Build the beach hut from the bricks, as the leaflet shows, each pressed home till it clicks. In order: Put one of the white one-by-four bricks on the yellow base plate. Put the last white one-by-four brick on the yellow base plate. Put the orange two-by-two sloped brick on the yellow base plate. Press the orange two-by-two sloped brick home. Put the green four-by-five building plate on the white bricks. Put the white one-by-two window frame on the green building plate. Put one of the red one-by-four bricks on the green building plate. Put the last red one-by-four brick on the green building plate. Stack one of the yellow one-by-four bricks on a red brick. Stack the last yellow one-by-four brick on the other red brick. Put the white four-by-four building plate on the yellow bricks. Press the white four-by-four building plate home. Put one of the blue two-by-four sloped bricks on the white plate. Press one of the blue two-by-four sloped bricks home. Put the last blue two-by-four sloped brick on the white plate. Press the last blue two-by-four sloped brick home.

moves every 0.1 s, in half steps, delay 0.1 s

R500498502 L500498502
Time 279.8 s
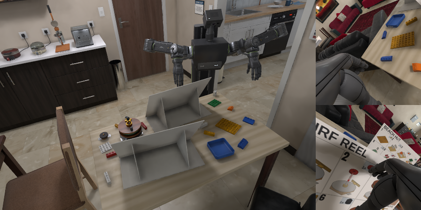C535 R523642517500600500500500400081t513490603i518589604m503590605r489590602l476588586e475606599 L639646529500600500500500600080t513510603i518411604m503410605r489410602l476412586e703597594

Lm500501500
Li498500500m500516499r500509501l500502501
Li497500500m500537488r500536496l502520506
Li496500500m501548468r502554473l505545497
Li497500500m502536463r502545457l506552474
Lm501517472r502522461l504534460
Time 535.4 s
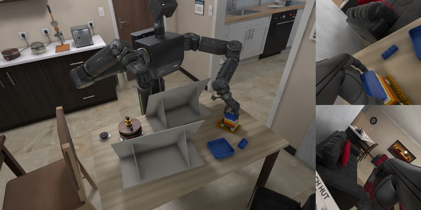C535 R482590412521594473559466426013t514522591i514557592m506537562r492534555l482533550e396595460 L591677465501600502426499567039t513496605i513426605m505462553r491465547l482465543e609607542

L500508502t500475497r500499499
L500512504
L500514504
L500518504500502500500
L500520504
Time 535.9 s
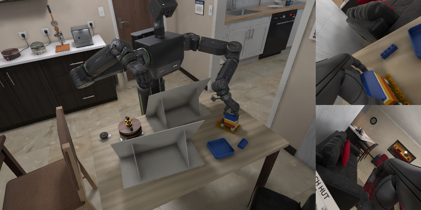C535 R481590413521594473559466426013t514521591i514557592m505537562r492534555l482533550e396595460 L591678465501600501426500567039t512496604i512426605m505462553r491464547l482465542e609607542

hold
hold
L500508504
L500502504
hold
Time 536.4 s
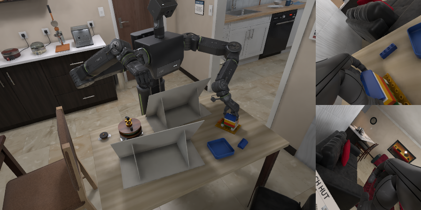C535 R481590413521594473559466426013t514522591i514557592m505537562r492534555l482533550e396595460 L591679465501600501426500568039t512496604i512426605m505462553r491464547l482465542e609608542

L500502504500500500500
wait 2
Lt501481499i502520498
Lt500494500i500507500
Lt500501500i500499500
L500502502t500501500i500499500
Lt500502500i500499500
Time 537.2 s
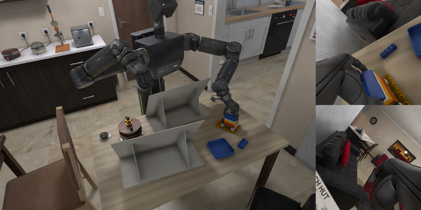C535 R482590412521594473559466426013t514522591i514557592m506537562r492534555l482533550e396595460 L591679465501600501426500568041t512497604i512425605m505462553r491464547l482465542e609608542

Lt500502500i500498500
Lt500505500i500495500m500500501r500501501l500500501
Lt500508500i500491500m500501505l501502502
Lm500500505r500502505l500501504
Lm500500505r500501504l500501505
Lm500500505l500501504
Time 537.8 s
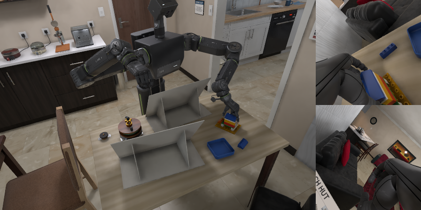C535 R482590412521594473559466426013t514522591i514557592m506537562r492534555l482533550e396595460 L591679465501600501426500568055t512507604i512415605m505463557r491465549l482466544e609608542

L500498504r500500502l501501503
Ll501501502
L500496502r500500502
L500492502l500500501
L500476502r500500502
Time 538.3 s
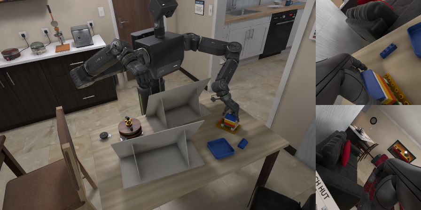C535 R482590412521594473559466426013t514522591i514557592m505537562r492534555l482533550e396595460 L591679465501600501426500568056t512507604i512414605m505463562r492466553l482468549e609608542

L500458506502500502500e506474506
L494450514508500510500e508466510
L484456526516500520500r500500501e508452508
L480474532518500526500e506454506
L480488530518500526500
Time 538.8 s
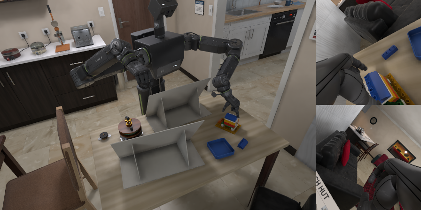C535 R482590412521594473559466426013t514522591i514557592m506537562r492534555l482533550e396595460 L590672467496600505427494568056t512507604i512415605m505463562r492466555l482468550e610603544

L486496522514500518500
hold
hold
hold
hold
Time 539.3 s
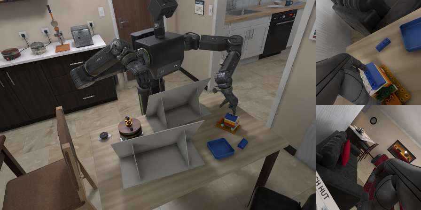C535 R482590412521594473559466426013t514522591i514557592m506537562r492534555l482533550e396595460 L587670471485598514428479566056t512507604i512415605m505463562r492466555l482468550e611598545

hold
hold
hold
L502500504
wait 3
L500502502
L500504500
L500510500
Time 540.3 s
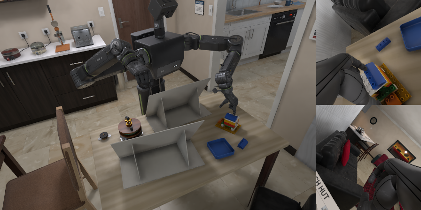C535 R482590412521594473559466426013t514522591i514557592m505537562r492534555l482533550e396595460 L587671471485598514428479566056t512507604i512415605m505463562r492466555l482468550e611599545

L500514502
L500522502
L500534504
L502540504
L504542504i501503501
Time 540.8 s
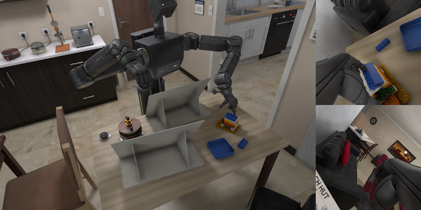C535 R481590413521594473558466426013t514521591i514557592m506537562r492534555l482533550e396595460 L587672470486598513428481567057t512507604i512412604m505463562r492466555l482468550e610600544

L502532506
L502528506i502502501
L504508506i503503501
L506482504i503505502
L504458504i503505502e502468502
